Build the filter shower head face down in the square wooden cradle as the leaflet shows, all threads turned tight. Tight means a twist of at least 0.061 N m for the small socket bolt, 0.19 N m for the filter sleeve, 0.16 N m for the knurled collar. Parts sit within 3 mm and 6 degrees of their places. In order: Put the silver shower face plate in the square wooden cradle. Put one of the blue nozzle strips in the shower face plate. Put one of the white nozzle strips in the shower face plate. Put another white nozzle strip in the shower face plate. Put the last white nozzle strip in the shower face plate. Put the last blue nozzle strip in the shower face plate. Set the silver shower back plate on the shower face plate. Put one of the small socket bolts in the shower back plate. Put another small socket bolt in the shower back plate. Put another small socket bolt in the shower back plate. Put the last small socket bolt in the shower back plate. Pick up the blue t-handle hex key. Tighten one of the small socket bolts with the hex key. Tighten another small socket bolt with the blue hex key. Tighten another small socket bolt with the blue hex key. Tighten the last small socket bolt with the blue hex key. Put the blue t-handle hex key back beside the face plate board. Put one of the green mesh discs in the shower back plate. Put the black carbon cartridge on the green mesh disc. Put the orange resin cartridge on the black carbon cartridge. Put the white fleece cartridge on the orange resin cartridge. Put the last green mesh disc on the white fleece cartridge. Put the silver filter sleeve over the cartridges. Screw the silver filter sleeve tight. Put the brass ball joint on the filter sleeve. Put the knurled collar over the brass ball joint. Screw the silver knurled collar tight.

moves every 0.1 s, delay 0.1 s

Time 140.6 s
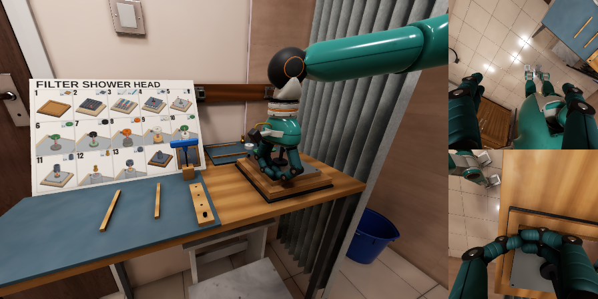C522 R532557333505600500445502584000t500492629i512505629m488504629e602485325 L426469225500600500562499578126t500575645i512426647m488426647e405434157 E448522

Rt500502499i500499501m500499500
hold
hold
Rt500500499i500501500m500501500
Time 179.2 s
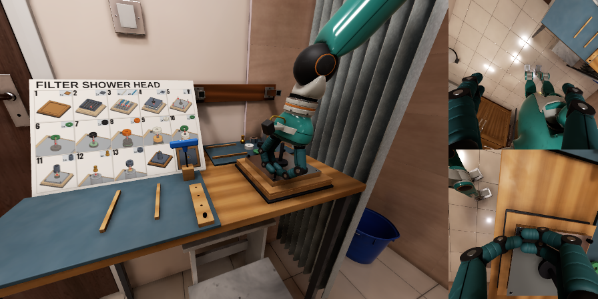C522 R532554334484599504446488584000t500490629i512505631m488503630e587439323 L426469225500600500562500578126t500575645i512426647m488426647e406434157 E448522

R499500500
hold
R499501501
R500502500
R500502500
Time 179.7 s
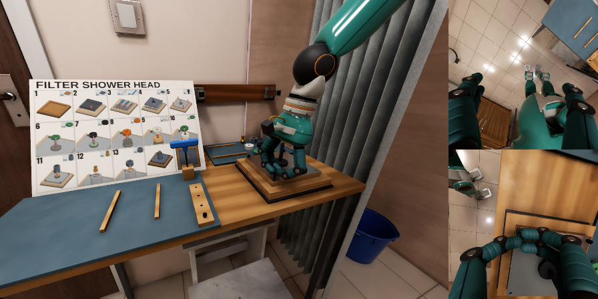C522 R531554335484599504446488584000t500490629i512505631m488503630e588439324 L426469225500600500562500578126t500575645i512426647m488426647e406434157 E448522

R500502500
hold
hold
hold
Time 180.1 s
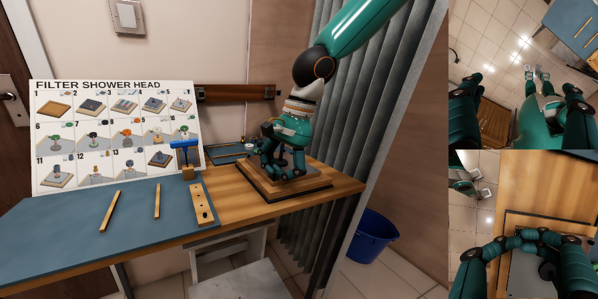C522 R531555335484599504446488583000t500490629i512505631m488503630e588440324 L426469225500600500562499578126t500575645i512426647m488426647e406434157 E448522

hold
R501500499
R501501499
R500503500t500502500
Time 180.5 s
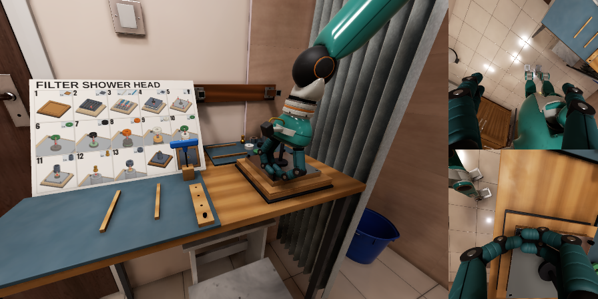C522 R531555334484599504446488584000t500490629i512505631m488503630e588440324 L426469225500600500562499578126t500575645i512426647m488426647e406434157 E448522

R500503500
R500503500
R500503500
R500503500
